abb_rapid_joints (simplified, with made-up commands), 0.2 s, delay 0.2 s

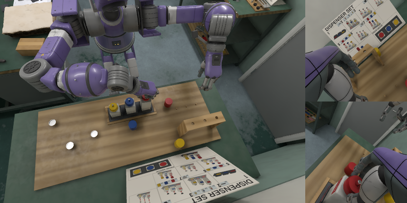R joints 128 23 -82 96 107 -65 -17, 468 77 160, 0 -1 -100, 0 100 -1, 34, tips 15 22 124, 24 71 125, 6 71 125, -10 40 62. L joints 151 78 -91 111 91 -79 24, 492 322 240, 0 -1 -100, -98 19 0, 50, tips 15 -14 124, 24 -79 125, 6 -79 125, -10 -40 66. Torso joints 346. Base. Camera 767 -14 766, -39 17 -90, 26 96 7
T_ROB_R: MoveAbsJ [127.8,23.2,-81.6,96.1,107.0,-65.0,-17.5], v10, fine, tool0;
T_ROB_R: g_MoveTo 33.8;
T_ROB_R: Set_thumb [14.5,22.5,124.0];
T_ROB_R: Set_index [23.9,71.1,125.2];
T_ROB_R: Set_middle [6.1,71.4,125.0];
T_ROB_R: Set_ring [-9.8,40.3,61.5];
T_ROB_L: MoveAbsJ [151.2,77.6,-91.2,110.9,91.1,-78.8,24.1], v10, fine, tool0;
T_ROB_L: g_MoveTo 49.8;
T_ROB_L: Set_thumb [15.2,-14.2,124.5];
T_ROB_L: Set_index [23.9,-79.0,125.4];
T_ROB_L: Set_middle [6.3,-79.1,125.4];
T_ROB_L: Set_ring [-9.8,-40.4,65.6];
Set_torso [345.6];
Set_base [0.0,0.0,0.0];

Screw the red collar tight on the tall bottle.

T_ROB_R: MoveAbsJ [138.3,23.9,-91.5,112.6,77.7,-63.8,50.9], v400, fine, tool0;
T_ROB_R: g_MoveTo 19.0;
T_ROB_R: Set_thumb [18.2,49.6,115.4];
T_ROB_R: Set_index [21.9,56.5,121.2];
T_ROB_R: Set_middle [5.3,57.8,120.9];
T_ROB_R: Set_ring [-9.8,41.3,56.9];
T_ROB_L: MoveAbsJ [151.1,77.6,-91.2,110.9,91.0,-78.7,24.1], v10, fine, tool0;
T_ROB_L: g_MoveTo 50.0;
T_ROB_L: Set_thumb [15.9,-14.1,124.5];
T_ROB_L: Set_ring [-9.8,-40.4,65.7];
Set_base [0.0,0.1,0.0];
